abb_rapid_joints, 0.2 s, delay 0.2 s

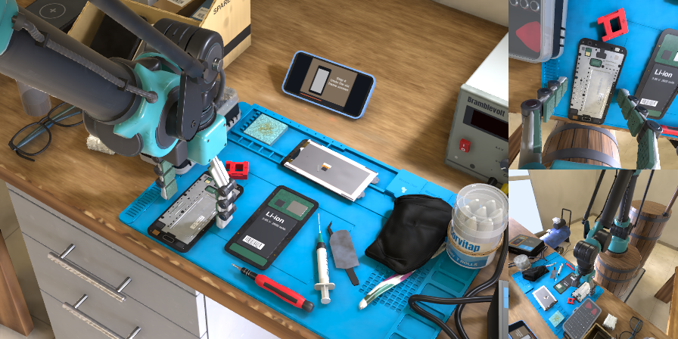R joints -10 16 141 0 90 10, 676 40 22, 0 0 -100, 0 -100 0, 82. Camera 81 -469 891, 57 40 -72, 56 -83 -1
MoveAbsJ [-9.7,16.3,141.4,0.1,89.9,9.7], vmax, fine, tool0;
g_MoveTo 82.0;

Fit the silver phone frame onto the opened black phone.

MoveAbsJ [-9.8,16.7,142.1,-0.1,89.8,9.8], vmax, fine, tool0;
